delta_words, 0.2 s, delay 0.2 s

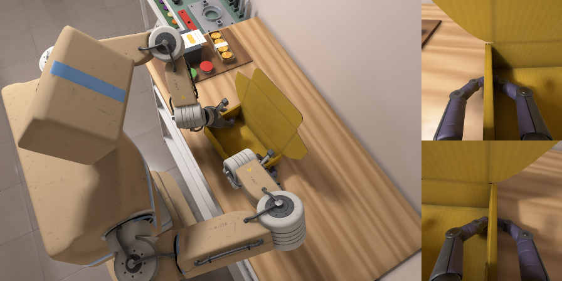R 266 912 356, 61 69 38, 57 -4 -82, 4, tips 0 -12 144, 0 9 143. L 132 911 553, 63 65 43, 56 -1 -83, 4, tips 0 8 146, 0 -13 146. Base. Camera 936, 5 90 44, 100 -6 0

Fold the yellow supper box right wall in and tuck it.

R up 3 away 1 tipaway 1 tipright 2 close 4t500501500i500500501 L down 4 away 1 tipaway 1 tipright 1 close 4t500490496i500516493 B500500500
